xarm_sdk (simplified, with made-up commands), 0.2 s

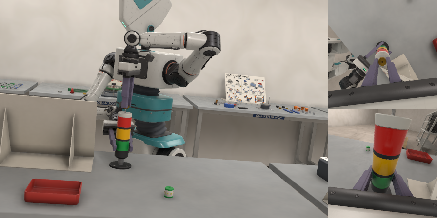R 424 279 84, 50 80 -34, 84 -54 0, 54. L 412 263 255, 0 0 -100, 91 42 0, 25. Base. Camera 1518 1425 514, -74 -65 -16, -67 74 11
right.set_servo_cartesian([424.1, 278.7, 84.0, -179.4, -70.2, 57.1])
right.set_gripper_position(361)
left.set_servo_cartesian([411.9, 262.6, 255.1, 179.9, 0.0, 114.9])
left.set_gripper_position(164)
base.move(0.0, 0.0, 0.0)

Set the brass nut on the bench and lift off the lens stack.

right.set_servo_cartesian([424.1, 278.9, 82.9, -179.4, -70.2, 57.1])
right.set_gripper_position(295)
left.set_servo_cartesian([423.4, 276.2, 263.8, 179.9, 0.0, 104.8])
left.set_gripper_position(2)
base.move(-0.3, 0.0, 0.0)
